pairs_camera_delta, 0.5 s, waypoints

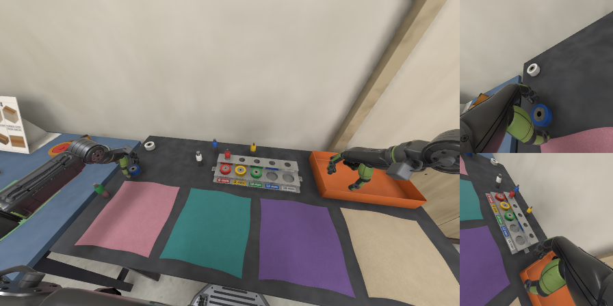R 345 76 471, 1 72 69, -41 -63 66, 52, tips 15 13 125, 24 80 126, 6 81 126, -10 40 66, -21 39 59. L -428 65 672, 1 73 68, 15 67 -73, 67, tips 15 -6 125, 24 -87 125, 7 -88 125, -10 -40 66, -22 -39 59. Base. Head 9 43. Camera 1398, 0 -73 -69

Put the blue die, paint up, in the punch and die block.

R: position x=+1 y=+0 z=+0 thumb thumb_x=+0 thumb_y=-1 thumb_z=+0 index index_x=+0 index_y=+0 index_z=+0 middle middle_x=+0 middle_y=+0 middle_z=+0 ring ring_x=+0 ring_y=+0 ring_z=+0 little little_x=-1 little_y=+0 little_z=+0 | L: position x=+0 y=+5 z=+5 rotation rx=+0.2 ry=+0.3 rz=+0.5 grip=-8 thumb thumb_x=+0 thumb_y=-4 thumb_z=+0 index index_x=+0 index_y=+5 index_z=+0 middle middle_x=+0 middle_y=+5 middle_z=+0 ring ring_x=+0 ring_y=+0 ring_z=+0 little little_x=+0 little_y=+0 little_z=+0 | base forward=+0 left=+0 turn_left=+0.0
